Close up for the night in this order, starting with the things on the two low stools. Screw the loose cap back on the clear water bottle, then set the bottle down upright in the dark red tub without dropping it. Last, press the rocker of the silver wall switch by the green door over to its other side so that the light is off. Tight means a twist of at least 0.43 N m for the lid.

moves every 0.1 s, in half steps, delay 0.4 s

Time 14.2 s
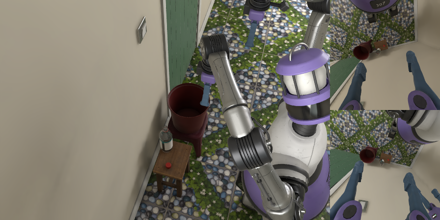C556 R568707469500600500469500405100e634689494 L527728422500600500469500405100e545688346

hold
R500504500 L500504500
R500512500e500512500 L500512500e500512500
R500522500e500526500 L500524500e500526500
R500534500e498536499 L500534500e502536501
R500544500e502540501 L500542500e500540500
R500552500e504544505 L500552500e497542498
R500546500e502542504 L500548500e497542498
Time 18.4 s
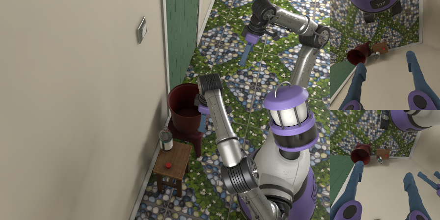C556 R571749482482597484455477414100e644743503 L527772422500600500469500405100e544732346

R498524564462518520500e519584547
R490528561461516519500e513590545
R482534555460514516500e500592543
R472538549458512515500e488596543
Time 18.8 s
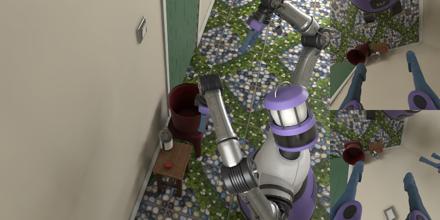C556 R573750496463587468447452430100e652756513 L527772422500600500469500405100e544732346

R462538539457508514500e476598539
R451540527456502511500e458594537
R437544515457498507500e444592532
R423550504459492504500e432588526 L500500500e498500499
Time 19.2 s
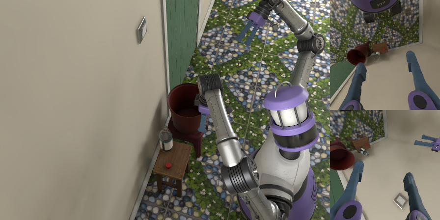C556 R571757510446567449449426456100e655777523 L527772422500600500469500405100e545733346

R412562491461486500500e419586520
R400572476465480495500e407578512
R394584457470478492500e406566504
R391582436472474491500e400560495
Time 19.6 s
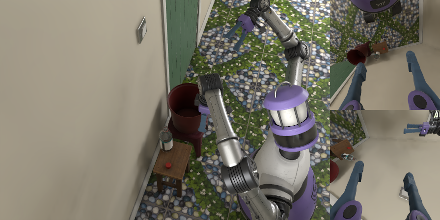C556 R560766516440542432455412485100e646798531 L527772422500600500469500405100e545732346

R392582417478474490500e394554486
R390596406493476488500e392544478
R385630406515482488500e394532472
R388660420536488490500e404524467
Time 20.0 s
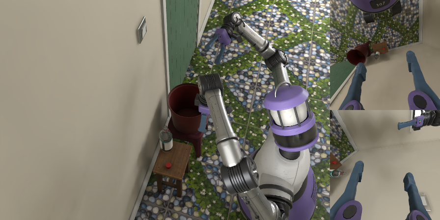C556 R538782511452522415453412504100e626816534 L527772422500600500469500405100e544732346

R407670442549492492500e419514467
R428664464557492495500
R444652479560490497500
R456638490557488497500
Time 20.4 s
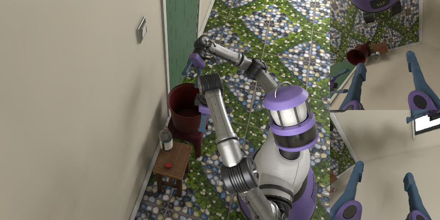C556 R513805491471521407445417498100e601826529 L527772422500600500469500405100e544733346

R465624498556484499500
R471612504556482499500
R475596512554482498500
R481580518552482499500
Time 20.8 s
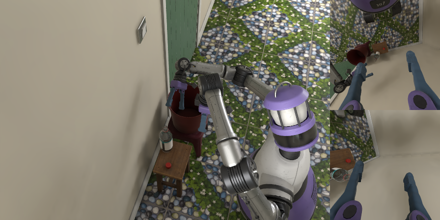C556 R495841480481557420443427461100e584828521 L527772422500600500469500405100e544732346

R484566520547482498500e467498470
R484552520543482500500e469500472
R485542522539482500500e473496475
R488530521534486499500e477494480
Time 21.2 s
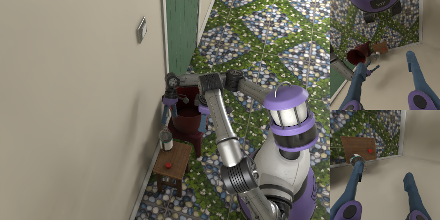C556 R488866480492585448451451428100e572827514 L527772422500600500469500405100e544732346

R488520518529488500500e481496482
R489516517524488500500
R492512512520490499500
R494506508513494499500
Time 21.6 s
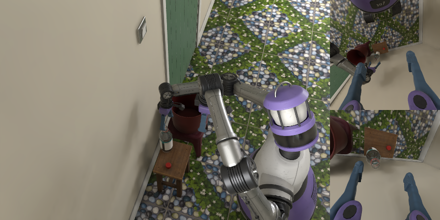C556 R485878484498597478463479410100e565826507 L527772422500600500469500405100e544732346

R497502505507498500500
hold
R500500500
hold
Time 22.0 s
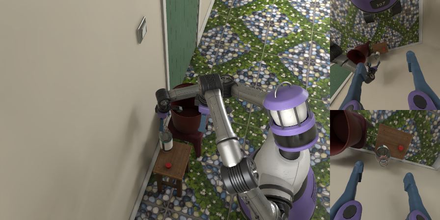C556 R482882487500600497471497404100e561825504 L527772422500600500469500405100e544733346

hold
R503520499500500500470
R503540499
R501554498
R502556497
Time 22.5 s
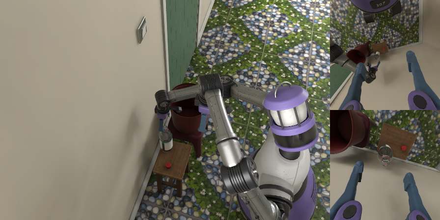C556 R482882488500600500472500404100e560825503 L527772422500600500469500405100e544733346

R502552497
R503544499
R502524501
R500506500
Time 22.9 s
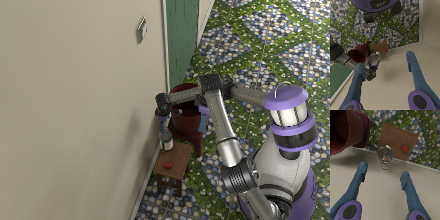C556 R482890488500600500472500404071e561828502 L527772422500600500469500405100e544733346

hold
hold
R500500500500500500460
R500500500500500500460
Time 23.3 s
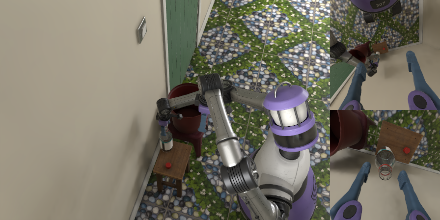C556 R483899488500600500472500404070e561832500 L527772422500600500469500405100e544733346

R500500500500500500460
R500500500500500500460
R500500500500500500460
R500500500500500500470
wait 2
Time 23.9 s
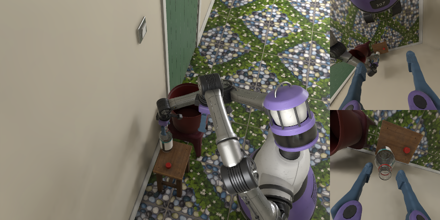C556 R483899487500600500472500404048e561832500 L527772422500600500469500405100e544733346

R500494500 L497514493503496495500
R501482498500498500500 L491538484508488484500
R501462496 L488556475511482476500e460514452
R499444494 L487562472513478473500e458518445
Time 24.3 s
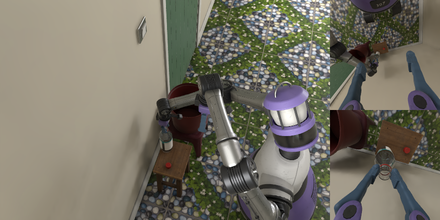C556 R483899487500600500472500404027e561832500 L527772422500600500469500405100e544733346

R502430494500498500500 L488562475513478473500e454524443
R503424492 L486562474513480473500e456528444
R504424491499498502500 L487562472513480473500e457532442
R503426488499498502500 L486562474513478473500e459538443
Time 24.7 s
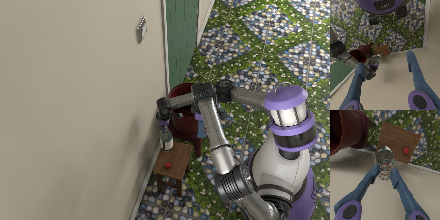C556 R483895487500600500473500404027e561830501 L525780419510599506477508403100e539734339

R505426482500496500500 L485562473513478470500e460542444
R510426475 L485562473513480473500
R512426467500498500500 L486562474513480473500
R515428460499496502500 L486562474513478473500
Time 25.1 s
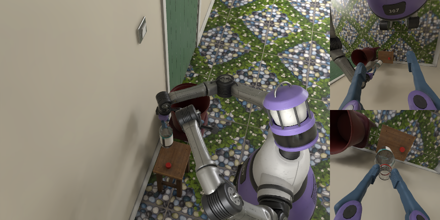C556 R484880485500600500474500403027e561824505 L522794414529594519497521402100e529741326

R518436452499496502500 L483560474513478473500e473554448
R522444445500496500500 L485560473513480473500e477554451
R525456435e491482492 L485562473513480473500
R526470429500498500500e491484492 L483562474513478473500
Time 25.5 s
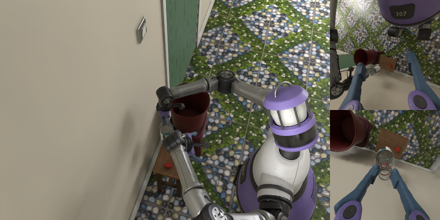C556 R486864480500600500476500403027e561818506 L519808408544583535518529406100e520751314

R529484425500496500500e490480491 L483562474512478475500e482588444
R529492425e490476491 L485562473513480473500
R529496425e485486483 L483560472513480473500
R530498424498498499500e482500476 L483560474513478473500
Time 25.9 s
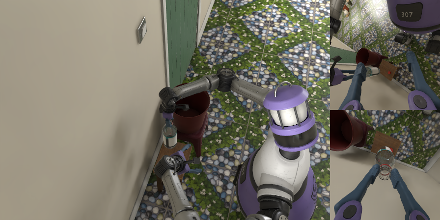C556 R490852468500600500479500402027e559813505 L516822402553568551540533414100e515764302

R530496424e480502472 L482560476513478473500
R530498424500498500500e482502473 L482562473513480473500
R530498424500496500500e478488468 L482560473512480475500
R530496424e480476469 L482560473512478475500
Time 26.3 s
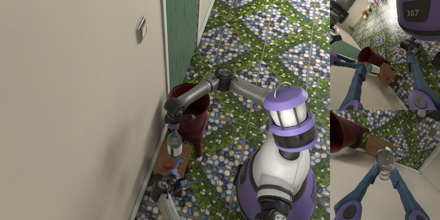C556 R497850451500600501481501402027e557810502 L512836396556550566560530426100e512782291

R529496425500498500500e479482464 L482560473513478473500
R529496425e477494458 L483560474513478473500
R523496431500498500500e479496457 L485556480513480473500
R512496438 L488550489513480473500
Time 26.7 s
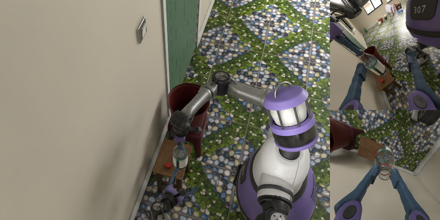C556 R504850434500600500483500401027e552809496 L508850390553531579577522440100e513797284

R504496447 L496544507511482476500
R501498455 L505540525507486483500
R495498461 L512530547504492491500
R492496461 L521516565502496497500
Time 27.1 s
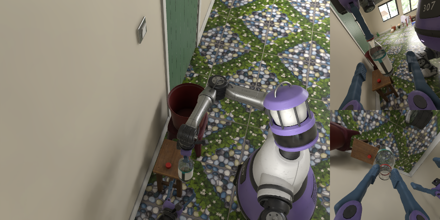C556 R510850417500600500484500401027e547807487 L504863385544512589589510455100e515810280

R492496466 L525506570e480520540
R492496473 L524502562
R492498483 L517500543
L508500517
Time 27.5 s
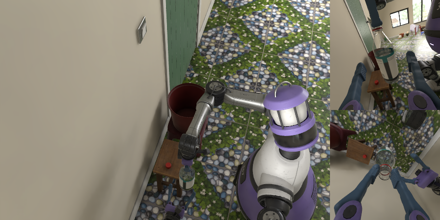C556 R510850406500600500484500401027e544806478 L505872390535500594594500465100e514821284

R501496498 L501500503
R500496500
L500498500
L500498500500500500460
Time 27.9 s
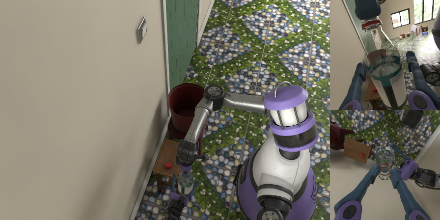C556 R508850400500600500484500401027e542806472 L509873403534500594594500466100e511824291

L500500500500500500460
L500500500500500500460
L500500500500500500460
L503500499500500500490
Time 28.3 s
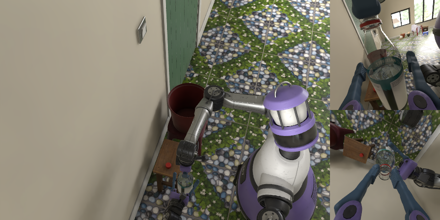C556 R508850400500600500484500401027e542806472 L509873404534500594594500466100e511825291

L503500499500500500490
L502500501500500500490
L500500500
hold
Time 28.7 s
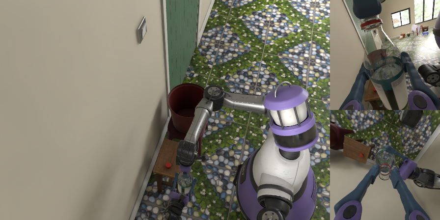C556 R508850400500600500484500401027e542806472 L509873404534500594594500466076e511825291

hold
hold
hold
R500500500500500500540
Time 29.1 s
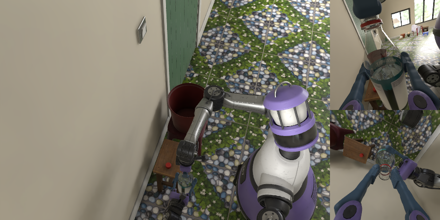C556 R508850400501600500484500401027e542806472 L509873404534500594594499466075e511825291

R500500500500500500540
R500498500500500500540
R502498501500500500536
hold
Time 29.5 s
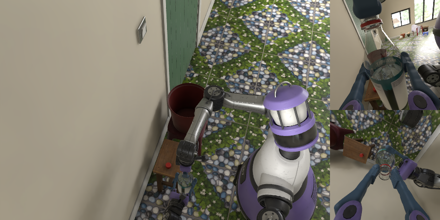C556 R508850400500600500484500401027e542806472 L509873404534500594594499466075e511825291

hold
R499490502
R498466503501498503500
R493452522
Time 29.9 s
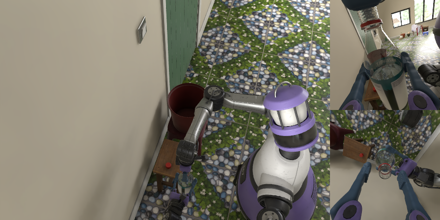C556 R508850400500600500484500401067e542806472 L509873404534500594594500466075e511825291

R483452551501498503500
R473468576499498504500e518464553
R469494590501498506500e524474564
R466514593501496506500e527494564
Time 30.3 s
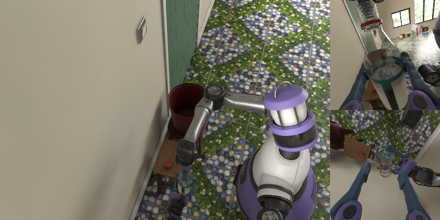C556 R508847401500600500485500401069e542804472 L509873404534500594594500466075e511825291

R467526596502496504500e526514558
R467536591501498506500e526520554
R471554582501498506500e527526549
R477572566501496506500
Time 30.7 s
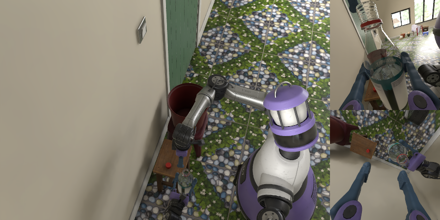C556 R502840416496600500486500401069e546798483 L509873404534500594594500466075e511825291

R482586548501496506500
R488596533501498506500
R492600523501498506500
R493600517501498506500
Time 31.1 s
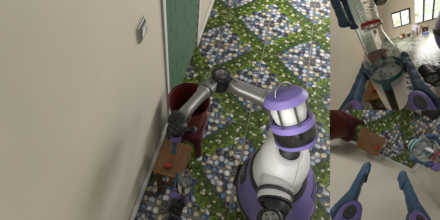C556 R495849436493600501489500401069e552802495 L509873404534500594594500466075e511825291

R493602517501498506500
R493602517501498506500
R493602517499498504500
R494602516499496504500
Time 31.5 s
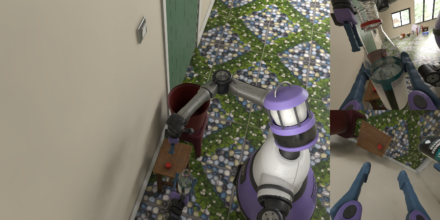C556 R492870444489599501492500400069e555812500 L509873404534500594594500466075e511825291

R494600516500496507500
R494600516500498507500
R494602516501498506500
R493602517501498506500
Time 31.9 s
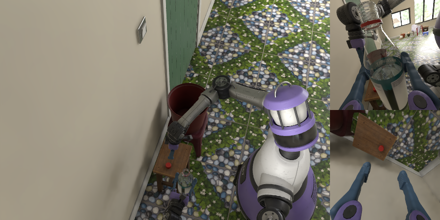C556 R490893448486599501493500400069e557823500 L509873404534500594594500466075e511825291

R493600517499498504500
R494592516499498504500
R495580511501498506500
R496554507
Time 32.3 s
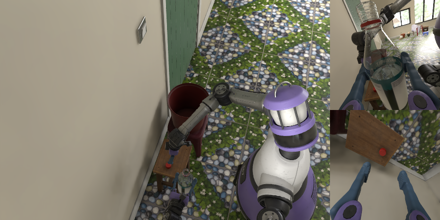C556 R489916452482598501496500400069e559834496 L509873404534500594594500466075e511825291

R498522503
R499502502499500502500
R500500500
hold
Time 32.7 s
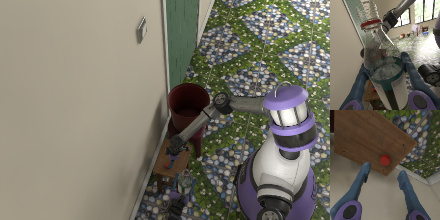C556 R488937455479598501497500400069e560844489 L509873404534500594594500466075e511825291

R498508499
R496522499
R494536498
R489544498
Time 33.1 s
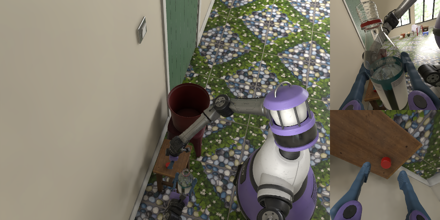C556 R487940456478598500498500400069e560846488 L509873404534500594594500466075e511825291

R491544499
R494538498
R496526499
R497510501
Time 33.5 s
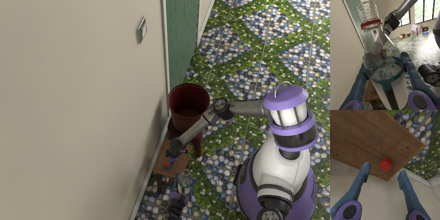C556 R486945456479598500498500400069e560848484 L509873404534500594594500466075e511825291

R500502500
hold
hold
R500500500500500500460
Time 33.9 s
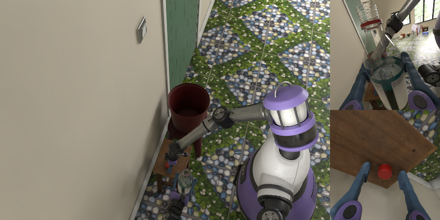C556 R485953455479598500498500400069e559853474 L509873404534500594594500466075e511825291

R500500500500500500460
R500500500500500500460
R500498500500500500460
R500498500500500500460
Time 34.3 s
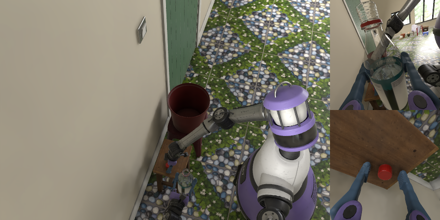C556 R485954455478598500498500400069e559853474 L509873404534500594594500466075e511825291

R500500500500500500490
R500500500500500500490
R500500500500500500490
R501486498
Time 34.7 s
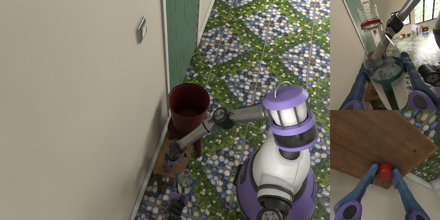C556 R485954455479598500498500400033e559853474 L509873404534500594594500466075e511825291

R502462494500496500500
R504436491500494500500
R505412486500492500500
R506398484500490500500
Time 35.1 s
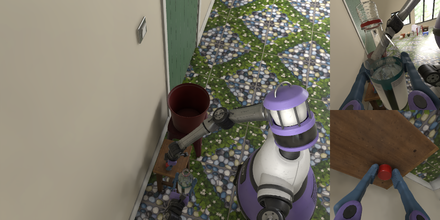C556 R485953455479598500498500400032e559853474 L509873404534500594594500466075e511825291

R507394483498488499500
R510396482499488497500
R508394481501488498500
R507394483500488500500
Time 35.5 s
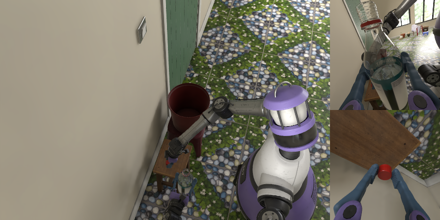C556 R486937453478597500503500400032e559846485 L509873404534500594594500466075e511825291

R507396483498488499500e499456526
R508396481499488497500
R508396481499488497500
R506394480500488500500
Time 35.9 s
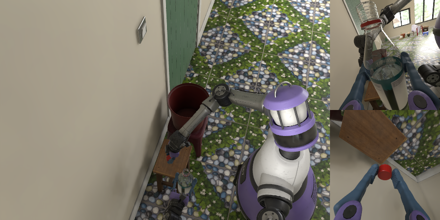C556 R488914449477597498512501401032e559833496 L509873404534500594594500466075e511825291

R506394480500486500500
R508394481501486498500
R508396481499488497500
R506396480498488499500
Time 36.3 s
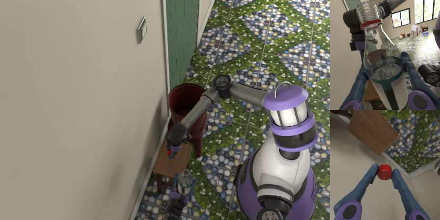C556 R489891445478598495521500402032e558823501 L509873404534500594594500466075e511825291

R505396482500488500500
R510396478500488500500
R512400472501488498500
R516410458501486498500
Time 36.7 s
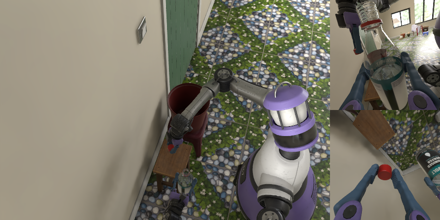C556 R491867441479598493530500405032e557811503 L509873404534500594594500466075e511825291

R524424439500484500500
R533446423500484500500
R539472410500486500500
R540490404500486500500
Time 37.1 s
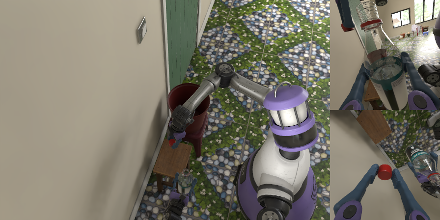C556 R493844435480598492539500408032e556800501 L509873404534500594594500466075e511825291

R539498403498486499500
R534508417498490499500
R525518442499494502500
R514526468499496502500
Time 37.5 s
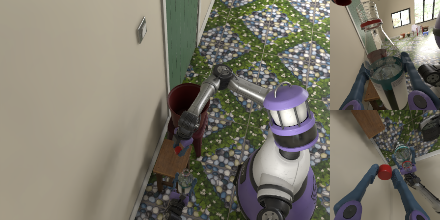C556 R501834417481598490550501413032e551794493 L509873404534500594594500466075e511825291

R506532487
R501526498
hold
hold
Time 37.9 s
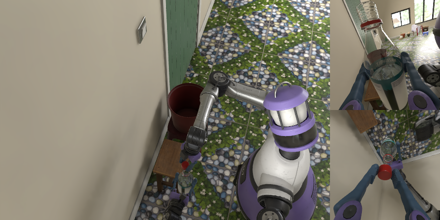C556 R508837401481598488556501417032e546793482 L509873404534500594594500466075e511825291

hold
R500510500
R500520500
R500522500
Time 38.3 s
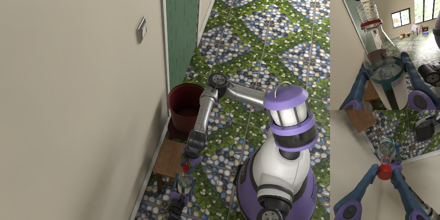C556 R508841400481598488556500417032e545796482 L509873404534500594594500466075e511825291

R500518500
R500510500
hold
hold
